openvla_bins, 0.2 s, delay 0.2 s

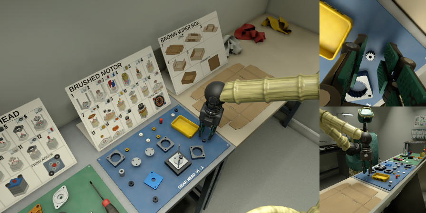R 198 107 1041, -2 67 74, 91 32 -26, 27. Camera 890, 1 -67 -74

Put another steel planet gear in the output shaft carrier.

128 131 132 128 128 128 61
